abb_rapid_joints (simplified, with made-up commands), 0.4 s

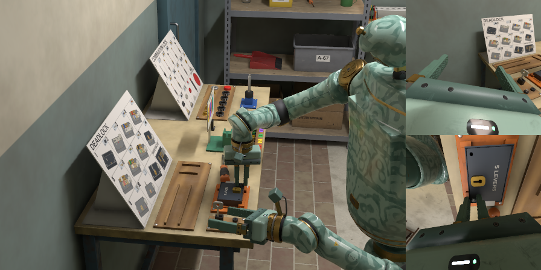R joints 51 38 -49 111 112 -139 -155, 441 -206 39, 0 -1 -100, 99 -12 0, 16. L joints 19 23 -7 114 66 -45 151, 579 178 179, 83 -56 -7, -55 -78 -30, 110. Torso joints 324. Base. Camera 812 1299 966, -15 -89 -44, -99 17 -1
T_ROB_R: MoveAbsJ [51.5,38.2,-49.1,110.9,112.5,-139.3,-154.8], v10, fine, tool0;
T_ROB_R: g_MoveTo 15.7;
T_ROB_L: MoveAbsJ [19.1,22.6,-6.8,114.4,66.1,-44.6,151.4], v10, fine, tool0;
T_ROB_L: g_MoveTo 110.0;
Set_torso [323.9];
Set_base [0.0,0.0,0.0];

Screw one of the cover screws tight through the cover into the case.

T_ROB_R: MoveAbsJ [50.9,37.8,-48.4,110.8,112.6,-140.2,-161.5], v10, fine, tool0;
T_ROB_R: g_MoveTo 0.0;
Set_base [0.0,-0.2,0.0];
